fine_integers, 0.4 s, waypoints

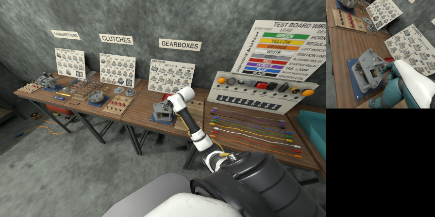R 488 -337 148, 0 0 -100, 100 -7 0, 51, tips 16 1 124, 15 92 126, 7 43 74, -10 40 64, -22 40 58. Base. Head -29 46. Camera 63 -43 688, 61 -33 -72, -48 -88 0
48775,-33721,14839,-22979,-21410,-79,5142,1625,124,12428,1496,9228,12565,663,4303,7387,-1001,4027,6416,-2175,3973,5823,0,0,0,-4989,8008

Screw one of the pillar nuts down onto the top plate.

47042,-32933,14988,-25317,-18590,-59,5173,1482,169,12429,1490,9220,12568,664,4304,7399,-1001,4027,6616,-2135,3875,5964,9,-15,0,-4986,8005
